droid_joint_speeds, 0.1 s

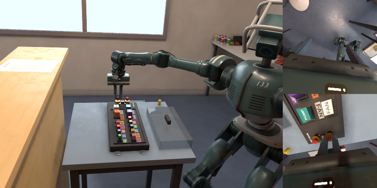R joints 93 60 -83 70 -92 100 -56, 515 -458 80, 0 0 -100, 91 -41 0, 15. L joints -12 126 26 92 126 -99 17, 392 408 261, 0 0 -100, 0 -100 0, 110. Torso joints 254. Base. Camera 1067 557 620, -52 -75 -41, -84 54 6

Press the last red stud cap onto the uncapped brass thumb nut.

[0.00, 0.00, 0.00, 0.00, 0.00, 0.00, 0.00, 1.00, 0.00, 0.00, 0.00, 0.00, 0.00, 0.00, 0.00, 0.00, 0.000, 0.000, 0.000, 0.00]
